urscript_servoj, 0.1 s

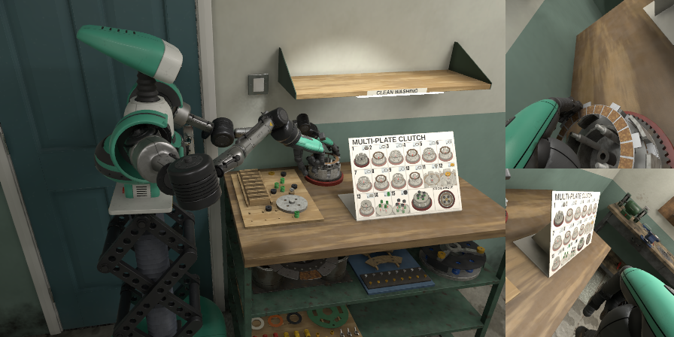R joints 112 71 -98 124 69 -63 48, 485 -202 278, 13 2 -99, 97 21 13, 5, tips 15 32 125, 16 61 126, 7 43 74, -10 40 66, -21 39 59. L joints 55 13 -24 55 6 -66 31, 707 253 79, 5 4 -100, -95 -31 -6, 96, tips 15 21 118, 21 -116 119, 4 -112 122, -13 -117 116, -28 -107 100. Torso joints 315. Base. Camera 143 -1204 801, 15 88 -44, 99 -17 0
servoj([1.9598, 1.2401, -1.7026, 2.1728, 1.2051, -1.0938, 0.8315]) # right
rq_move(243) # right
set_thumb([0.015, 0.032, 0.125]) # right
set_index([0.016, 0.061, 0.126]) # right
set_middle([0.007, 0.043, 0.074]) # right
set_ring([-0.010, 0.040, 0.066]) # right
set_little([-0.021, 0.039, 0.059]) # right
servoj([0.9657, 0.2318, -0.4156, 0.9512, 0.1073, -1.1570, 0.5386]) # left
rq_move(0) # left
set_thumb([0.015, 0.021, 0.118]) # left
set_index([0.021, -0.116, 0.119]) # left
set_middle([0.004, -0.112, 0.122]) # left
set_ring([-0.013, -0.117, 0.116]) # left
set_little([-0.028, -0.107, 0.100]) # left
set_torso([0.315])
set_base([0.000, 0.000, 0.0000])

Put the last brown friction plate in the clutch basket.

rq_move(242) # right
set_thumb([0.015, 0.033, 0.125]) # right
set_middle([0.006, 0.043, 0.074]) # right
servoj([0.9656, 0.2295, -0.4166, 0.9451, 0.1055, -1.1516, 0.5401]) # left
set_thumb([0.015, 0.019, 0.119]) # left
set_index([0.021, -0.111, 0.121]) # left
set_ring([-0.012, -0.112, 0.117]) # left
set_base([0.000, 0.000, 0.0002])
